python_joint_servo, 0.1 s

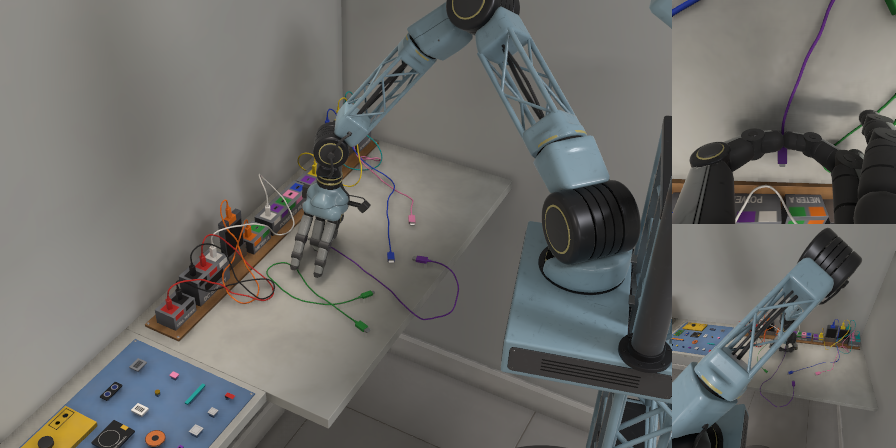R joints 57 59 39 105 128 -35 111, 651 -273 843, 6 8 -99, 14 99 9, 0, tips 0 -12 158, 30 104 172, 0 7 161, -30 104 172. Torso joints 591. Base. Camera 116 1434 2290, 22 -76 -61, -96 -27 -2
arm.servo_j([0.987, 1.026, 0.684, 1.827, 2.231, -0.607, 1.936])
arm.gripper.move(0.000)
arm.move_thumb(0.000, -0.012, 0.158)
arm.move_index(0.030, 0.104, 0.172)
arm.move_middle(0.000, 0.007, 0.161)
arm.move_ring(-0.030, 0.104, 0.172)
torso.move(0.591)
base.move(0.000, 0.000, 0.000)

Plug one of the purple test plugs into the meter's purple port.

arm.servo_j([1.005, 0.999, 0.709, 1.837, 2.255, -0.632, 1.921])
arm.move_thumb(0.000, -0.005, 0.154)
arm.move_index(0.030, 0.099, 0.175)
arm.move_middle(0.000, -0.004, 0.154)
arm.move_ring(-0.030, 0.100, 0.174)
